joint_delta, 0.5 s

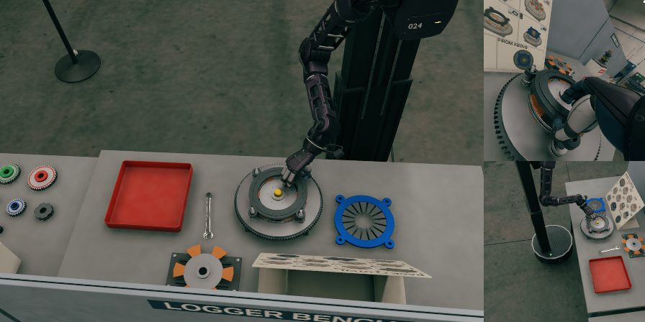R joints -25 18 8 104 -29 -58 87, 310 -388 945, 24 -13 -96, 34 -92 21, 42, tips 14 14 94, 17 69 105, 3 69 105, -10 69 102, -18 32 46. Torso joints 930. Base. Camera 1069 -588 2170, -58 3 -81, 15 99 -7

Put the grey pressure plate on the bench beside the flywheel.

R479549522509647534501485t500505496l500500500 B500500500
